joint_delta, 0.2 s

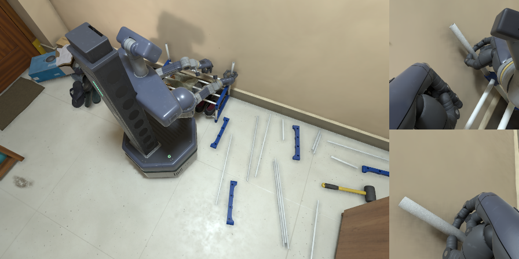R joints -46 35 56 40 18 33 50, 695 -63 314, 92 39 2, 39 -92 -6, 3, tips 18 33 106, 19 56 108, 6 45 62, -10 43 56, -22 42 51. L joints 32 27 -63 94 9 -50 19, 569 45 331, 32 -12 -94, -88 32 -34, 0, tips 21 -44 80, 17 -48 125, 7 -43 74, -10 -40 66, -22 -38 60. Torso joints 41. Base. Camera -304 -717 1586, 31 36 -88, 69 -72 -5

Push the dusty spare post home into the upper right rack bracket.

R505500492489493514502497t501515490i504479485m500500500r500499500l500500500 L371549562477394430657500t501500500i500501500m500500500r500500500l500500501 B500500500
